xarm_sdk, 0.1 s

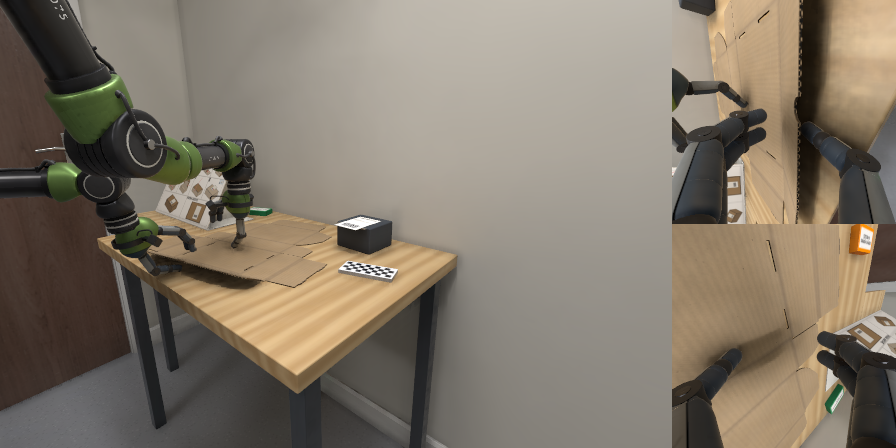R 592 -44 53, 16 61 -77, 19 75 63, 83, tips 0 -56 145, 12 44 146, -12 44 146. L 420 -64 34, 74 -20 -64, -62 16 -76, 37, tips 0 27 145, 12 -27 146, -12 -27 146. Base. Camera -103 -700 325, 88 39 -28, 40 -92 0
right.set_servo_cartesian([592.1, -44.1, 53.0, 140.7, 0.2, 165.3])
right.set_gripper_position(557)
right.move_thumb(0.0, -55.7, 144.6)
right.move_index(11.5, 44.1, 146.2)
right.move_middle(-11.5, 44.1, 146.2)
left.set_servo_cartesian([419.8, -64.2, 33.8, -130.1, -0.2, -105.0])
left.set_gripper_position(250)
left.move_thumb(0.0, 27.3, 145.4)
left.move_index(11.5, -26.9, 146.4)
left.move_middle(-11.5, -26.9, 146.4)
base.move(0.0, 0.0, 0.0)

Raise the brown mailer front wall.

right.set_servo_cartesian([596.2, -77.2, 89.0, 139.0, -0.1, 161.8])
right.set_gripper_position(687)
right.move_thumb(0.0, -75.3, 140.1)
right.move_index(11.5, 44.6, 145.9)
right.move_middle(-11.5, 44.6, 145.9)
left.set_servo_cartesian([428.5, -65.2, 32.4, -130.0, -0.1, -104.9])
left.set_gripper_position(267)
left.move_thumb(0.0, 29.4, 145.8)
left.move_index(11.5, -27.8, 146.5)
left.move_middle(-11.5, -27.8, 146.5)
base.move(0.1, -0.1, 0.0)
